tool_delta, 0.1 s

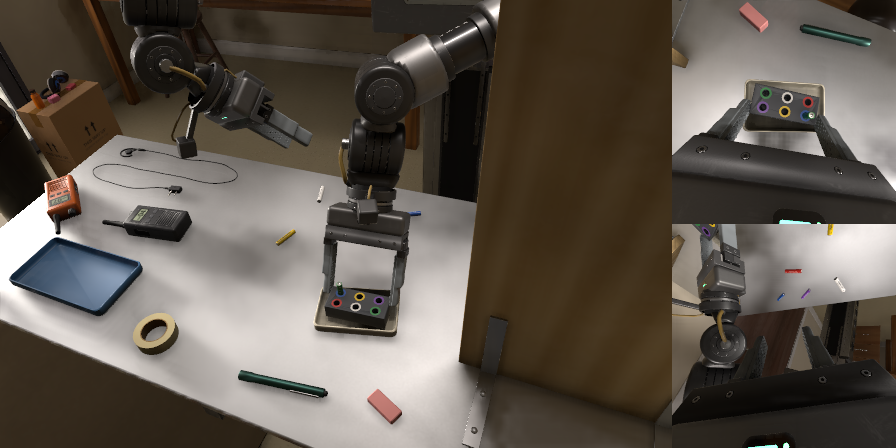R -109 412 632, 68 72 14, -61 45 65, 50. L -24 573 464, -18 84 -51, -94 0 33, 89. Camera 608, -7 68 73, 99 11 0

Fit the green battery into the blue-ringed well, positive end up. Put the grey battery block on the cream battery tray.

R500500500 L498500501500500500484
